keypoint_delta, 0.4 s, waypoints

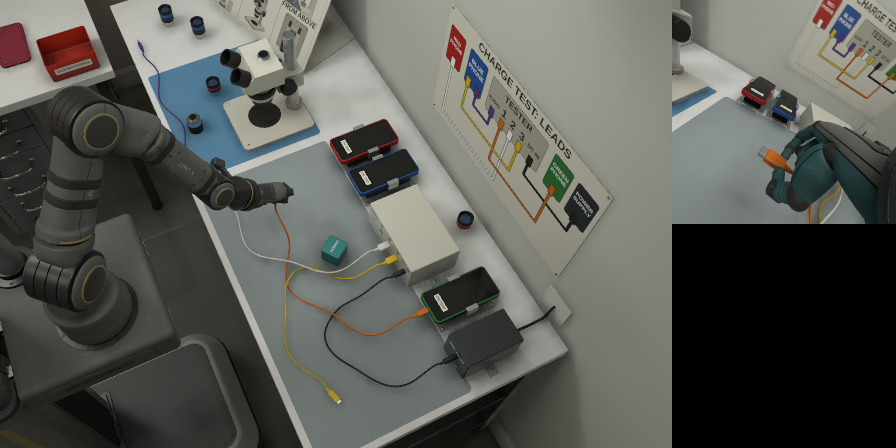R -132 1203 748, -2 97 25, 97 -4 22, 5, tips 15 26 90, 16 50 92, 5 38 53. Base. Camera 1300, 0 87 50, 100 0 0

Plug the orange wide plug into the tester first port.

R502485466524500504514501489t502515493i502487492m500500500 B500500500
